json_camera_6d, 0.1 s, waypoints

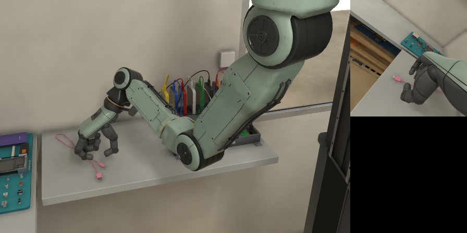R -237 130 1264, 6 90 43, -95 18 -24, 18, tips 22 31 129, 23 82 131, 8 53 90, -13 48 80. Camera 1612, -1 -88 -47
{"arm": {"position": [-0.237, 0.130, 1.264], "rotation": [0.294, 0.395, -0.870, -0.954, 0.182, -0.239], "gripper": 0.018, "thumb": [0.022, 0.031, 0.129], "index": [0.023, 0.082, 0.131], "middle": [0.008, 0.053, 0.090], "ring": [-0.013, 0.048, 0.080]}}

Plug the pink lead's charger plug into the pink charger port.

{"arm": {"position": [-0.250, 0.146, 1.270], "rotation": [0.317, 0.335, -0.887, -0.947, 0.159, -0.278], "gripper": 0.019, "thumb": [0.022, 0.030, 0.129], "index": [0.023, 0.082, 0.131], "middle": [0.008, 0.052, 0.089], "ring": [-0.013, 0.048, 0.079]}}
